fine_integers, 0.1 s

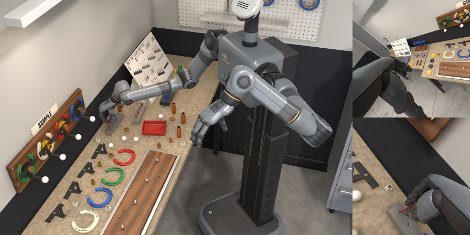R 613 -454 949, -1 -1 -100, 90 -43 0, 2, tips 17 36 123, 24 54 125, 6 55 124, -13 40 60. L 472 380 1431, 0 0 -100, -100 0 0, 96, tips 17 13 122, 29 -106 123, 6 -107 125, -18 -107 121. Base. Camera 1005 1250 2318, -33 -71 -63, -89 45 -3
61340,-45352,94943,26560,16742,-187,209,1672,3609,12337,2412,5431,12500,560,5505,12430,-1322,4008,6041,47239,38046,143076,22206,-22216,-3,9600,1690,1271,12194,2906,-10602,12347,560,-10693,12458,-1799,-10701,12100,0,0,0

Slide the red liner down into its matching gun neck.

60994,-45553,97529,26567,16743,-201,0,1772,4709,12036,2315,4662,12206,560,4941,12179,-1322,4108,5740,47206,38066,143081,22207,-22216,2,9600,1690,1271,12194,2906,-10602,12347,560,-10693,12458,-1799,-10701,12100,-2,-1,-2
